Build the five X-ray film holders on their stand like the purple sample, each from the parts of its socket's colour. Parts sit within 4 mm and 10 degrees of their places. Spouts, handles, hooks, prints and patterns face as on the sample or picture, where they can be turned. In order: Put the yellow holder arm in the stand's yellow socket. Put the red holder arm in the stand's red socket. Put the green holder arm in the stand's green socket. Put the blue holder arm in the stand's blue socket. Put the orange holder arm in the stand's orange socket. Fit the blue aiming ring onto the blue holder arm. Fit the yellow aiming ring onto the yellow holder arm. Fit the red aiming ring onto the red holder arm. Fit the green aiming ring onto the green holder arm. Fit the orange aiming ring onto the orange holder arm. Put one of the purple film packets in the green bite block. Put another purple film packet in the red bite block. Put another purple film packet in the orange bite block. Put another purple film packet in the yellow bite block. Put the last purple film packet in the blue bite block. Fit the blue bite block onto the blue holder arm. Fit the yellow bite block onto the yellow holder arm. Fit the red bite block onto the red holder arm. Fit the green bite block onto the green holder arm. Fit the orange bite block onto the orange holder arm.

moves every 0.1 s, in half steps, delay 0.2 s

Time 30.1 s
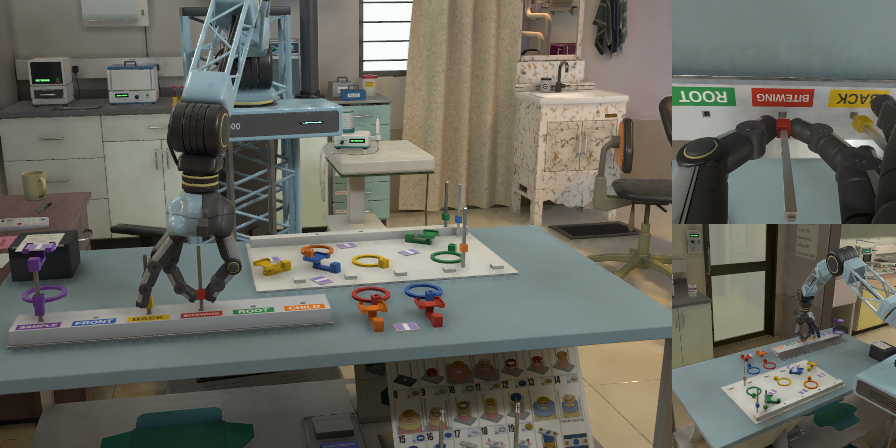C516 R441619556494600499401494485007t500483675i530594676m500513676r470594676e459482650

R500506500
R500504502
hold
hold
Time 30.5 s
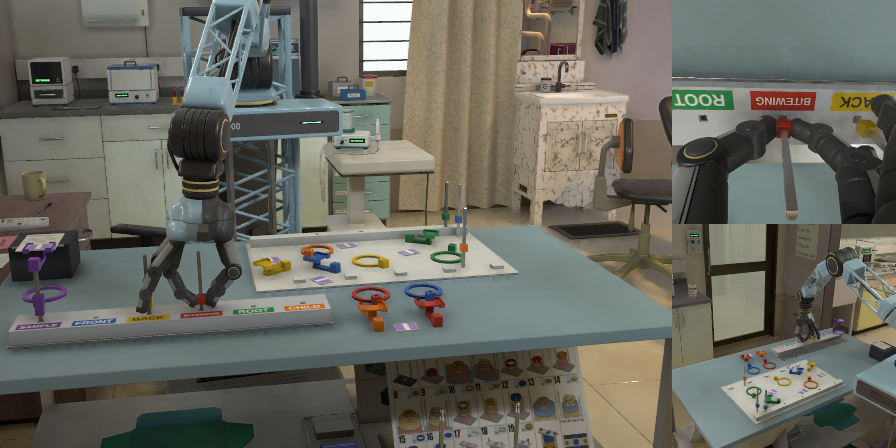C516 R441620556494600499401494485007t500483675i530594676m500514676r470594676e459484649

R500502500t500516493m500476489
Rt500505498m500491497
Rt500499500m500500501
R500500502m500501500
R500492502t500499500
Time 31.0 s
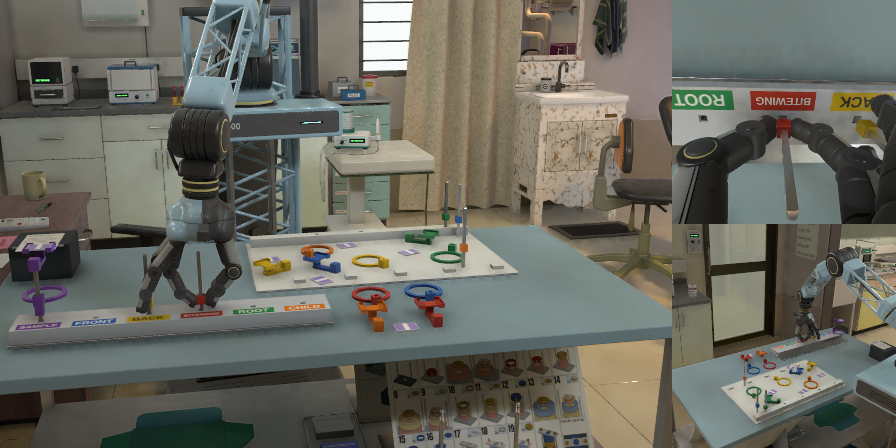C516 R441620556494600499401494485009t500482675i530594676m500514677r470594676e459484649

R500478500m500500499
R500458500t500497500m500502499
R500438500t500493500i500510495m500507500r500510495
R500416500t500491500i500519489m500509500r500520489
